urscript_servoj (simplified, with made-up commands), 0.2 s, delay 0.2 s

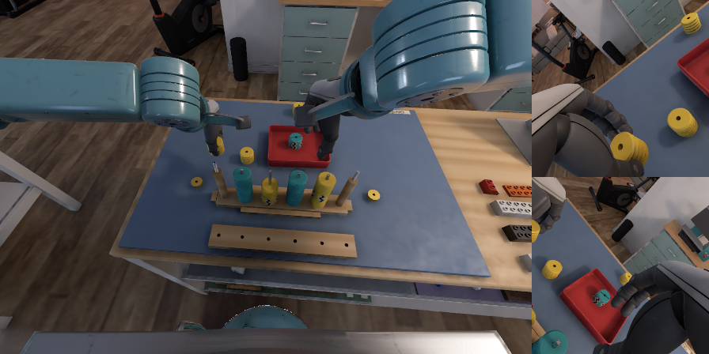R joints 117 37 -92 133 68 -87 90, 439 -91 196, 0 -1 -100, 99 13 0, 47, tips 16 16 124, 24 77 125, 6 78 125. L joints 103 35 -96 120 52 -87 94, 507 113 112, -1 0 -100, -99 -11 1, 29, tips 15 -24 124, 24 -67 125, 6 -68 125. Torso joints 232. Base. Head 0 56. Camera 171 0 473, 56 0 -83, 0 -100 0
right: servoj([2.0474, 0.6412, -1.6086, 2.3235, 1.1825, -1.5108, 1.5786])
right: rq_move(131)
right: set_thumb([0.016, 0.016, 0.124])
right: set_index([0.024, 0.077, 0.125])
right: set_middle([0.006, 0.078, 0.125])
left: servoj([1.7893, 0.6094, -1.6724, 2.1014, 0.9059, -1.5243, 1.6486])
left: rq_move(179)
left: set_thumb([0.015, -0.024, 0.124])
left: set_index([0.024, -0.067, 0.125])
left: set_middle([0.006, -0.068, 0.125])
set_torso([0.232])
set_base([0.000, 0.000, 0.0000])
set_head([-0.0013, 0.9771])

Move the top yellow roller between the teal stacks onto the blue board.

right: servoj([1.9928, 0.2437, -1.6652, 2.2170, 1.1462, -1.7052, 2.0362])
right: rq_move(130)
right: set_middle([0.006, 0.079, 0.125])
left: servoj([1.6705, 0.6694, -1.7671, 1.9783, 0.7423, -1.3717, 1.6426])
left: rq_move(219)
left: set_thumb([0.017, -0.041, 0.120])
left: set_index([0.022, -0.058, 0.123])
left: set_middle([0.006, -0.060, 0.122])
set_base([0.000, 0.000, -0.0001])
set_head([-0.0026, 0.9774])
